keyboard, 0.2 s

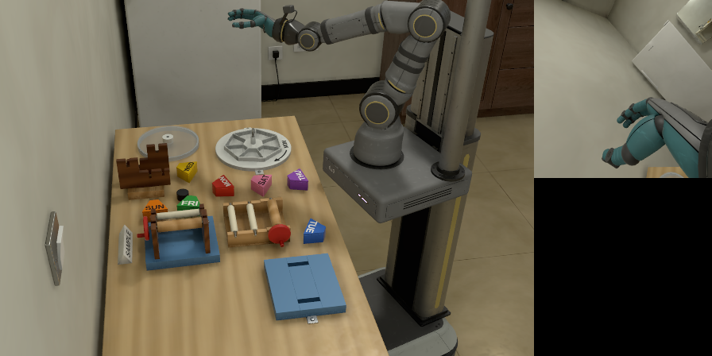R -88 666 1730, -97 -2 -22, -22 -4 97, 45, tips 13 9 105, 20 66 106, 5 68 105. Base. Camera 1887, 0 56 83, 100 0 0

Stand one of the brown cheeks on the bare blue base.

> a14 f18 s7 k3 q2 l7 x10 thumb 0 -1 0 index 0 -1 0 middle 0 -1 0
